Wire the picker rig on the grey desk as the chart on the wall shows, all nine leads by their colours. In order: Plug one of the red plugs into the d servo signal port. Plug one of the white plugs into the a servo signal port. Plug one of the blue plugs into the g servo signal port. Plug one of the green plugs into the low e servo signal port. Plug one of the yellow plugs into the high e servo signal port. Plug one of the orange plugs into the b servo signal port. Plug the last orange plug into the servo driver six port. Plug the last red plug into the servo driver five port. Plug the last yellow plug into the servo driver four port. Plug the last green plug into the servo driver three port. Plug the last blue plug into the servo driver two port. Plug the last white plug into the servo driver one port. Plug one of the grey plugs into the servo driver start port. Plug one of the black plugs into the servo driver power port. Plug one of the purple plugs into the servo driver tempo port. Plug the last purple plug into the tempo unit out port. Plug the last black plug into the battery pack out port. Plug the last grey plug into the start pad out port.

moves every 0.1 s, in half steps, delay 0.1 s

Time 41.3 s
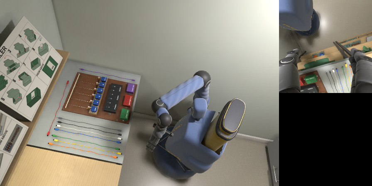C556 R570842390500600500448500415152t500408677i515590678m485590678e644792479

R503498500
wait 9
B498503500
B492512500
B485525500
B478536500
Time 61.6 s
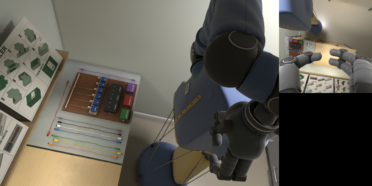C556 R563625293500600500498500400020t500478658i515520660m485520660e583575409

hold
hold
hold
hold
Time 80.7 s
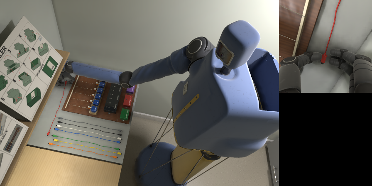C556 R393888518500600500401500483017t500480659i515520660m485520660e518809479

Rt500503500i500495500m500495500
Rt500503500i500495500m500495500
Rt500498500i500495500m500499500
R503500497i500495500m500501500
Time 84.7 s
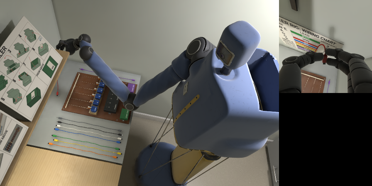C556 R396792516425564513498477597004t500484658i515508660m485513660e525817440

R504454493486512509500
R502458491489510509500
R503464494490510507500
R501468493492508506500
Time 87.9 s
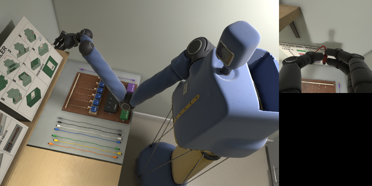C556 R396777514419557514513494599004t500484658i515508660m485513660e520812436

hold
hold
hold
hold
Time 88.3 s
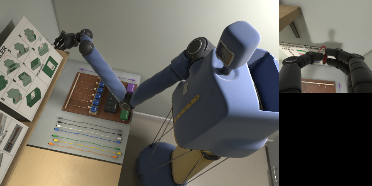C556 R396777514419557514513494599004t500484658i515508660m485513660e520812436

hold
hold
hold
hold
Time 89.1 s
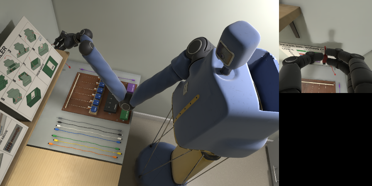C556 R396777514419557514513494599004t500484658i515508660m485513660e520812436

hold
hold
hold
hold
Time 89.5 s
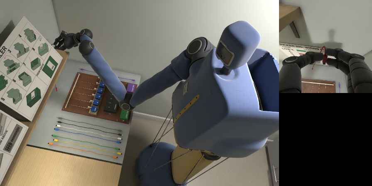C556 R396777514419557514513494599004t500484658i515508660m485513660e520812436

hold
hold
hold
hold
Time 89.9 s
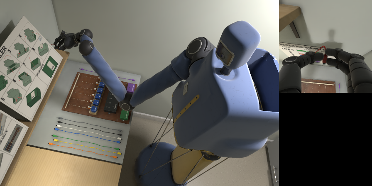C556 R396777514419557514513494599004t500484658i515508660m485513660e520812436

hold
hold
hold
hold
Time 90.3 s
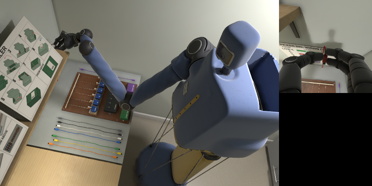C556 R396777514419557514513494599004t500484658i515508660m485513660e520812436

hold
hold
hold
hold
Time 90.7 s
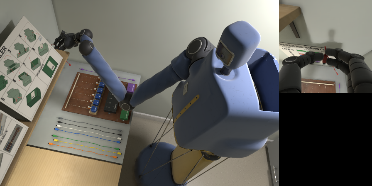C556 R396777514419557514513494599004t500484658i515508660m485513660e520812436

hold
hold
hold
hold
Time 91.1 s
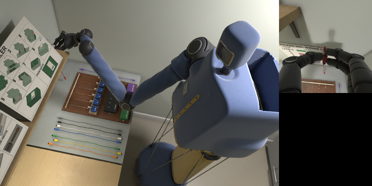C556 R396777514419557514513494599004t500484658i515508660m485513660e520812436

hold
hold
hold
hold
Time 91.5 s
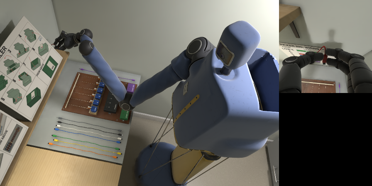C556 R396777514419557514513494599004t500484658i515508660m485513660e520812436

hold
hold
hold
hold
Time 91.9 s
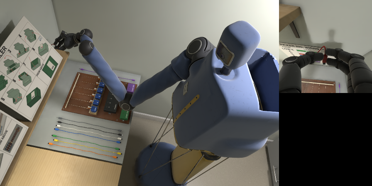C556 R396777514419557514513494599004t500484658i515508660m485513660e520812436

hold
hold
hold
hold
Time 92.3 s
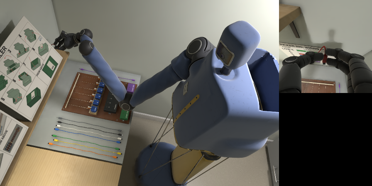C556 R396777514419557514513494599004t500484658i515508660m485513660e520812436

hold
hold
hold
hold
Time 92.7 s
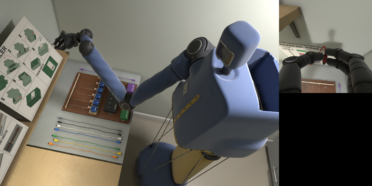C556 R396777514419557514513494599004t500484658i515508660m485513660e520812436

hold
hold
hold
hold
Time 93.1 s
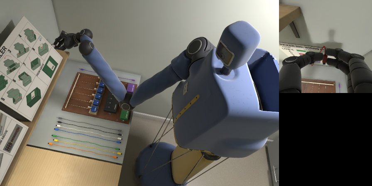C556 R396777514419557514513494599004t500484658i515508660m485513660e520812436

hold
hold
hold
hold
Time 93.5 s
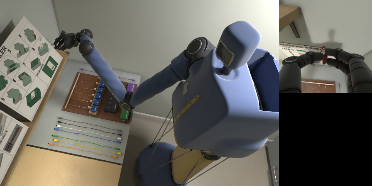C556 R396777514419557514513494599004t500484658i515508660m485513660e520812436

hold
hold
hold
hold
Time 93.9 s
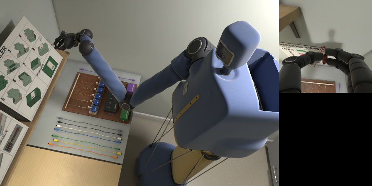C556 R396777514419557514513494599004t500484658i515508660m485513660e520812436

hold
hold
hold
hold
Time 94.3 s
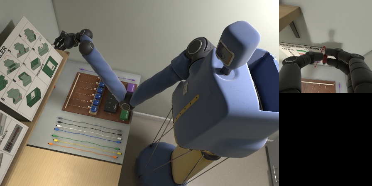C556 R396777514419557514513494599004t500484658i515508660m485513660e520812436

hold
hold
hold
hold
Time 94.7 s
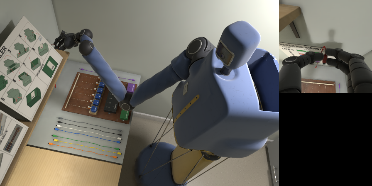C556 R396777514419557514513494599004t500484658i515508660m485513660e520812436

hold
hold
hold
hold
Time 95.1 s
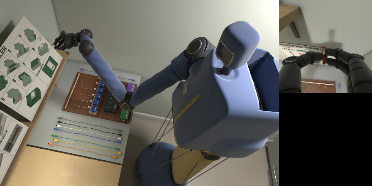C556 R396777514419557514513494599004t500484658i515508660m485513660e520812436

hold
hold
hold
hold
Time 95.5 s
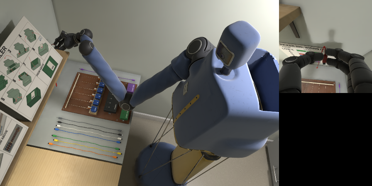C556 R396777514419557514513494599004t500484658i515508660m485513660e520812436

hold
hold
hold
hold
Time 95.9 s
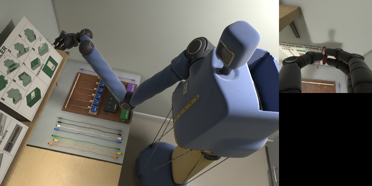C556 R396777514419557514513494599004t500484658i515508660m485513660e520812436

hold
hold
hold
hold
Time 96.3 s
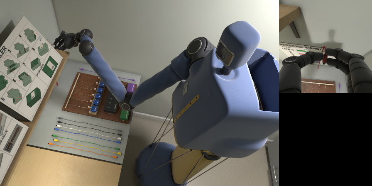C556 R396777514419557514513494599004t500484658i515508660m485513660e520812436

hold
hold
hold
hold
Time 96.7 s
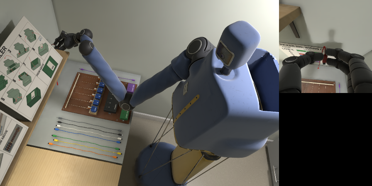C556 R396777514419557514513494599004t500484658i515508660m485513660e520812436

hold
hold
hold
hold
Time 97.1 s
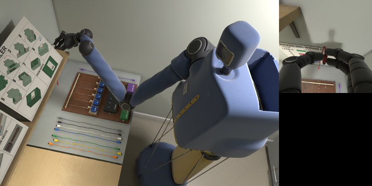C556 R396777514419557514513494599004t500484658i515508660m485513660e520812436

hold
hold
hold
hold
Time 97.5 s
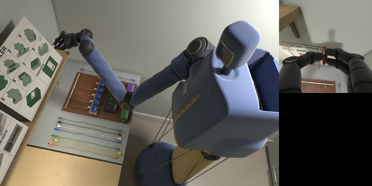C556 R396777514419557514513494599004t500484658i515508660m485513660e520812436

hold
hold
hold
hold
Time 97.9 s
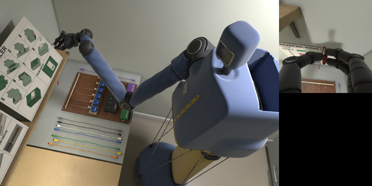C556 R396777514419557514513494599004t500484658i515508660m485513660e520812436

hold
hold
hold
hold
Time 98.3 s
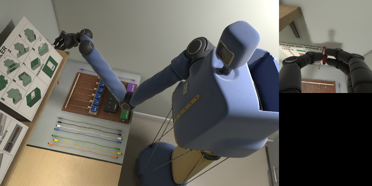C556 R396777514419557514513494599004t500484658i515508660m485513660e520812436

hold
hold
hold
Re507506504
Re519518515
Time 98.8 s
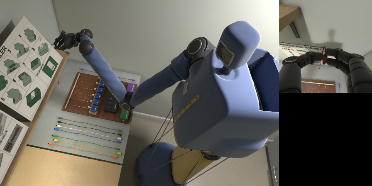C556 R396777514419557514513494599004t500484658i515508660m485513660e521813437

R506496500e520520513
Re516512501
Re514510494
Re511506494
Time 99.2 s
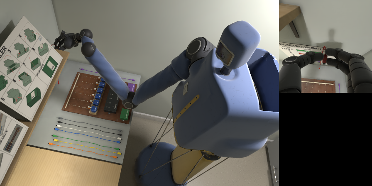C556 R396777514420558514513494599004t500484658i515508660m485513660e527819444

Re510506493
Re507504490
Re505504491
Re505504494
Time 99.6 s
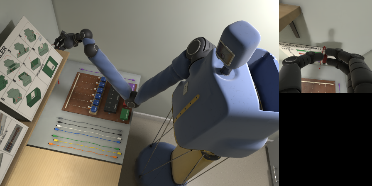C556 R396777514420558514513494599004t500484658i515508660m485513660e530821447

Re504502496
Re503502497
hold
Re500500500
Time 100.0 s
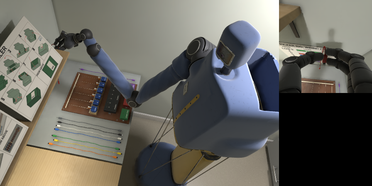C556 R396777514420558514513494599004t500484658i515508660m485513660e532823449

Re500500506
Re500500511
Re496498507
R503498500
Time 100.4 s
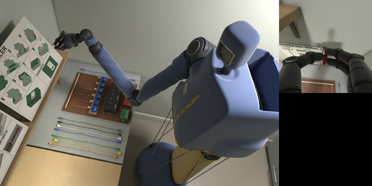C556 R396777514419557514513494599004t500484658i515508660m485513660e534824453

R503506500e501500501
R503518494499498504500e511506497
R504532496500500506500e524516495
R506540497500500506500e529520486
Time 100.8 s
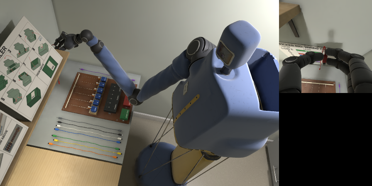C556 R396780514418556514513494599004t500484658i515508660m485513660e537826454

R510550495502500507500e542524484
R515564495502500510500e558530488
R527570492502500510500e570534486
R536566487502500510500e578536493
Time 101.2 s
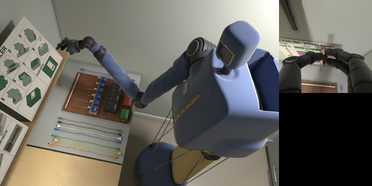C556 R398792514416552514513494599004t500484658i515508660m485513660e549832450

R540550486502500510500e572532490
R539536484500500508500e559524483
R532522486500500506500e542514481
R524514489502500504500e529508486
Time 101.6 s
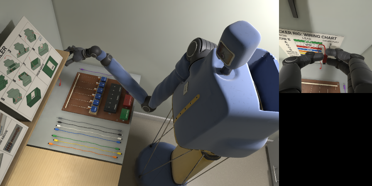C556 R406803511413547515514494599004t500484658i515508660m485513660e562838447

R515506495
R507500495
R503498497
hold
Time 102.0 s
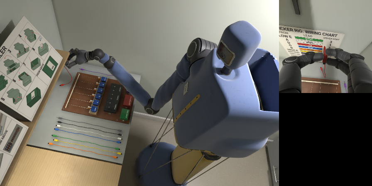C556 R408804510412545515514494599004t500484658i515508660m485513660e565838446

hold
hold
hold
hold
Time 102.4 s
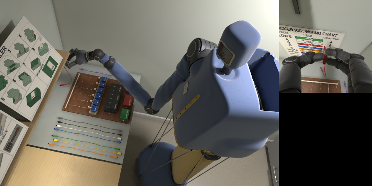C556 R408805511412546515514494599004t500484658i515508660m485513660e565838446

hold
R503498497501500501500
R506502497
R507506495500500503500e516506509
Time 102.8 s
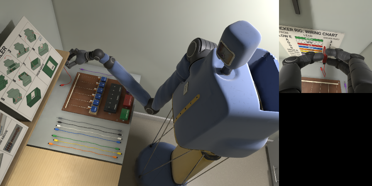C556 R408805511412545515514493599004t500484658i515508660m485513660e566839446

R508510494502500504500e523510513
R511514494502502504500e530510514
R514516494503502506500e535510516
R515518492503502506500e543512518
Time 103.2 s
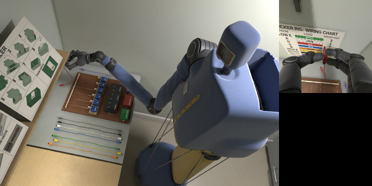C556 R410808510411543516515493599004t500484658i515508660m485513660e572841448

R518522489505500507500e546514521
R521526489505500507500e553512522
R524528486503502508500e559512522
R528530485503502508500e565512524
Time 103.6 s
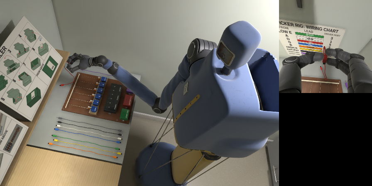C556 R413813508410539518516491598004t500484658i515508660m485513660e584844452

R532534483503502508500e569512526
R535536483505500510500e573508527
R539538481505500510500e576506530
R542540479505500510500e580504531
